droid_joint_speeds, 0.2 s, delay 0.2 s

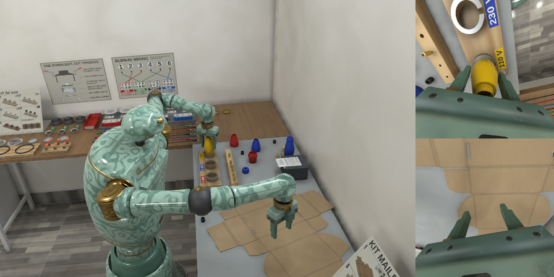R joints 113 5 -108 37 -104 105 -140, 682 -117 110, 0 0 -100, 68 73 0, 66. L joints 82 118 -76 128 123 -95 115, 280 503 78, -1 0 -100, -97 25 1, 60. Torso joints 209. Base. Camera 658 -1069 1045, -20 84 -49, 98 20 -6

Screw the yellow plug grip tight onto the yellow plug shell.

[0.00, 0.00, 0.00, 0.01, 0.00, 0.00, 0.01, 0.40, -0.01, 0.01, 0.01, 0.00, 0.01, 0.00, 0.01, 0.83, 0.000, 0.000, 0.000, 0.00]
